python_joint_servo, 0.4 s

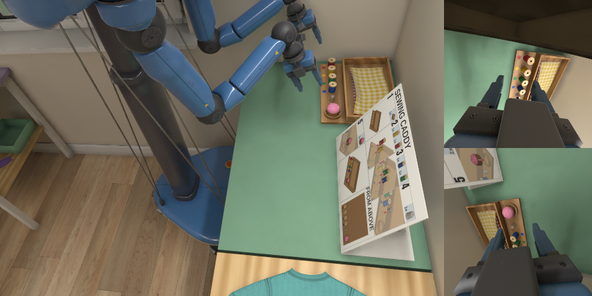R joints -43 12 106 -16 -101 128, 463 63 159, 39 0 -92, -92 0 -39, 60. L joints 14 -3 124 6 -99 78, 464 289 158, 38 0 -92, 92 0 38, 60. Torso joints 693. Base. Camera 432 -854 1026, -21 58 -79, 98 15 -15
right.servo_j([-0.753, 0.203, 1.853, -0.273, -1.754, 2.230])
right.gripper.move(0.060)
left.servo_j([0.245, -0.059, 2.170, 0.098, -1.727, 1.360])
left.gripper.move(0.060)
torso.move(0.693)
base.move(0.000, 0.000, 0.000)

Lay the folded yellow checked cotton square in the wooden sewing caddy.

finish()
